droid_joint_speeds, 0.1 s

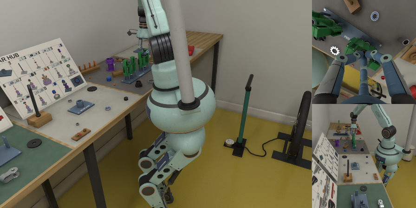R joints 84 33 100 19 56 28, 59 -474 921, 10 15 -98, -55 -81 -18, 4, tips 0 -10 146, 9 6 146, -9 4 146. Torso joints 250. Base. Camera 54 1052 1428, -3 -86 -50, -100 6 -4

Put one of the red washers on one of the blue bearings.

[0.00, 0.00, 0.00, 0.00, 0.00, 0.00, 1.00, 0.000, 0.010, -0.005, -0.015, -0.005, -0.010, 0.015, -0.010, -0.010, 0.000, 0.000, 0.000, 0.00]
